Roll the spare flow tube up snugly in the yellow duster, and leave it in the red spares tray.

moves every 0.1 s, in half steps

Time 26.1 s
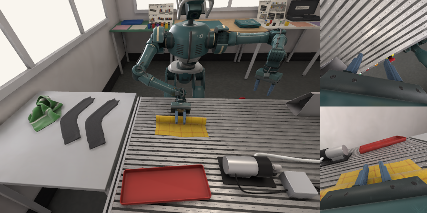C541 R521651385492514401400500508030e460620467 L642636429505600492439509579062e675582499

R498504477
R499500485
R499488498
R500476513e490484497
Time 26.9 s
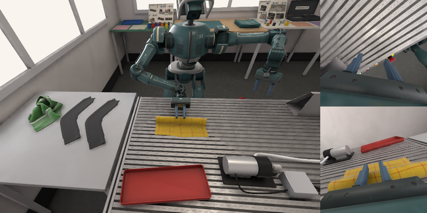C541 R521648393492514401400500508030e457619468 L642636429505600492439509579062e675582499

R501500502
hold
hold
R500504500
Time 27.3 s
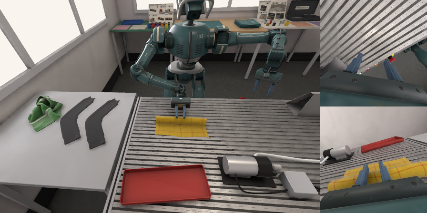C541 R522649393492514401400500508030e457619468 L642636429505600492439509579062e675582499

R500510500
R501512502
R501512502
R500512500
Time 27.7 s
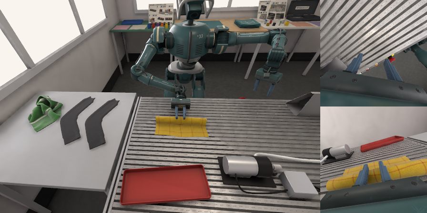C541 R522650393492513401400500508030e457620468 L642636429505600492439509579062e675582499

R500500500
hold
hold
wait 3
R499500498
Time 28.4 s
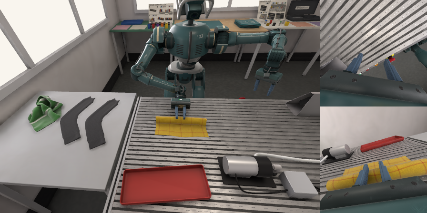C541 R522650393492514401400500508030e457620468 L642636429505600492439509579062e675582499

R498502484
R497504469
R498504460
R496506456
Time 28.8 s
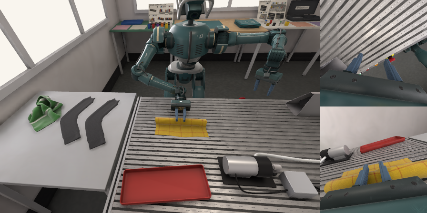C541 R521651388492514401400500508030e459620467 L642636429505600492439509579062e675582499

R496506455
R496506455
R496506456
R496506456
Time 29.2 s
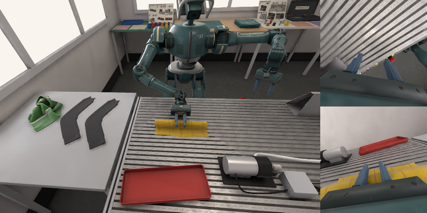C541 R520651379492514401400500508030e462620466 L642636429505600492439509579062e675582499

R496506461
R496504467
R497504475
R499502485
